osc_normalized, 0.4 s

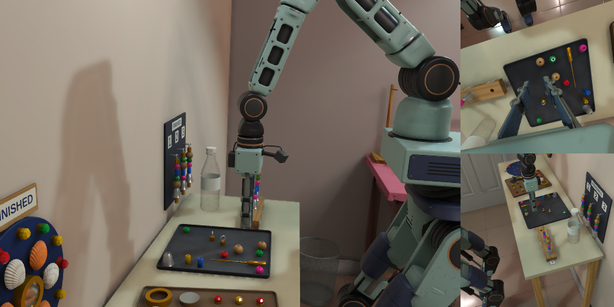R 444 105 81, 0 0 -100, 0 100 0, 33. Base. Camera 341 1151 499, 14 -96 -24, -99 -15 4

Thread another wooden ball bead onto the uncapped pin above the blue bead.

[0.063, 0.297, -0.100, 0.000, 0.000, 0.000, 0.52, 0.000, 0.000, 0.000]
